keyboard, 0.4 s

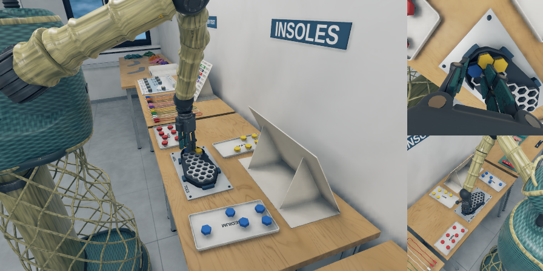R -101 571 969, -1 100 0, 74 0 -67, 37. Base. Camera 641, -2 47 88, 100 4 0

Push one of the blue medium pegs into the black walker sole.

> r6 x21
